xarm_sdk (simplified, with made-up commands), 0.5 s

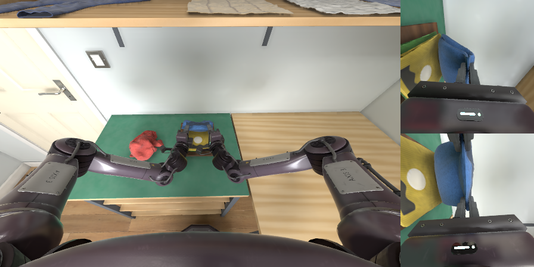R 609 -47 965, 97 22 -11, 11 1 99, 8. L 604 67 966, 99 -14 -10, 11 1 99, 7. Base. Head 0 50. Camera 134 0 1488, 64 0 -77, 0 -100 0
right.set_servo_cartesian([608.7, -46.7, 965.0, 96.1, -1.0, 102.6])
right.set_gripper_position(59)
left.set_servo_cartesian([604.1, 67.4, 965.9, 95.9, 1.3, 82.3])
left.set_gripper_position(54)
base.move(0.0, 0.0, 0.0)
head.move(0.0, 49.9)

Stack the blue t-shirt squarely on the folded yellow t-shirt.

right.set_servo_cartesian([589.0, -48.0, 933.1, 97.8, -1.4, 102.5])
right.set_gripper_position(53)
left.set_servo_cartesian([584.3, 66.4, 933.3, 97.5, 1.5, 82.4])
left.set_gripper_position(33)
base.move(-0.2, -0.1, 0.0)
